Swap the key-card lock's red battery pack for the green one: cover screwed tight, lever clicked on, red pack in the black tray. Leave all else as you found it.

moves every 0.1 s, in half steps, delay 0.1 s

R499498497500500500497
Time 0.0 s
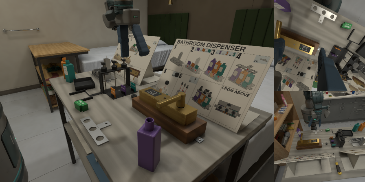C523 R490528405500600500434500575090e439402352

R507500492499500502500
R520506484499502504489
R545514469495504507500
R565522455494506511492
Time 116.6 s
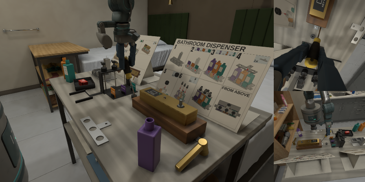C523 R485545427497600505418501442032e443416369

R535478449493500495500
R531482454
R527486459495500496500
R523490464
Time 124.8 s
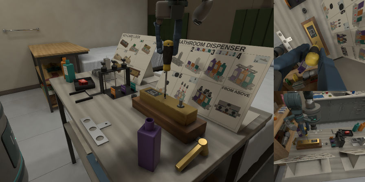C523 R530524390499600500598501480030e459413347

R493490489500578500500
R496480499499528502500
R497480508499476502500
R500486511500440500500
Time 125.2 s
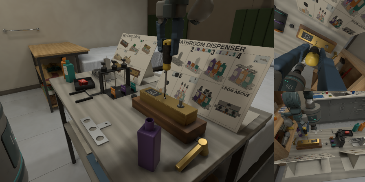C523 R530523388500600500572500431030e458411345

R497494516502408501500
R493496519502386501500
R487498519502376501500
R484498516500372500500
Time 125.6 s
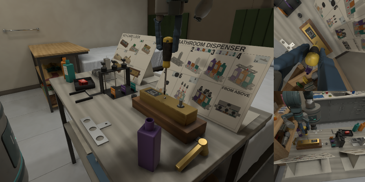C523 R530521391499600500598501480030e458412346

R481496512500372500500
R478496509502372501500
R476496502502372501500
R475498498502372501500
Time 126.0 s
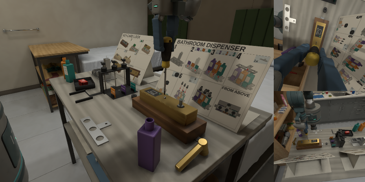C523 R526521393500600500578500563030e456411348

R477496494499372502500
R478496490499370502500
R482496485499370502500
R486498480502372501500
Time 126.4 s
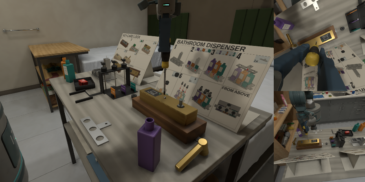C523 R522521393500600500500500600030e454409347

R489498477502372501500
R493496476500372500500
R497496478499372502500
R503498480499370502500
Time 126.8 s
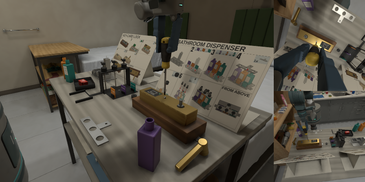C523 R520521389500600500422500563030e452406344

R509498482500370500500
R512498483500372500500
R514496486500372500500
R513496492500378500500
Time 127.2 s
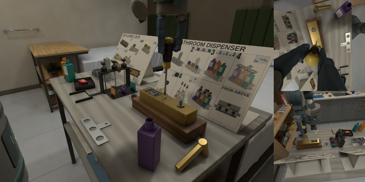C523 R522522385500600500402500479030e453406343

R511496498501408498500
R504498499501446498500
R500498500501476498500
R498498499
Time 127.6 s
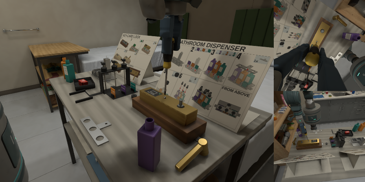C523 R525522384500600500435500424030e454407343

hold
R498498499500500500500
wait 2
R496498499
R494500498
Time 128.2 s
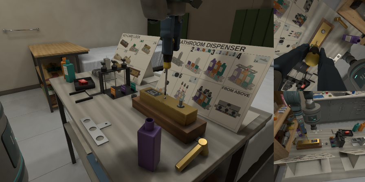C523 R525522384500600500438500422030e454407343

R496508499
R496512499
R498510499
hold
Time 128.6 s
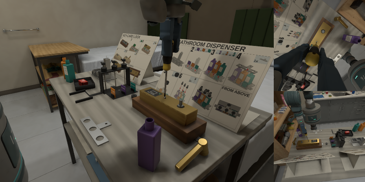C523 R524524384500600500438500422030e455408343

hold
R496488499
R496480499
R498480499
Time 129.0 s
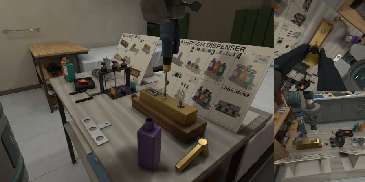C523 R525524384500600500438500422030e455408343

hold
R498496499
hold
hold
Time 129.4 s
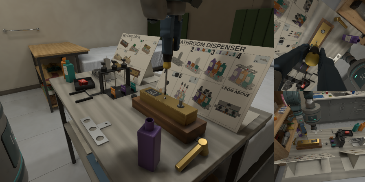C523 R525522384500600500438500422030e454407342

R497498501
R497500501
R497508501
R498512499
R496510499
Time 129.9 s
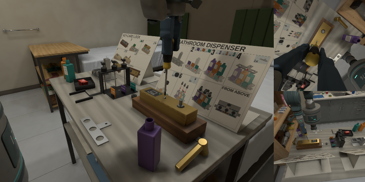C523 R525522384500600500438500422030e454407343

hold
hold
hold
R497486501
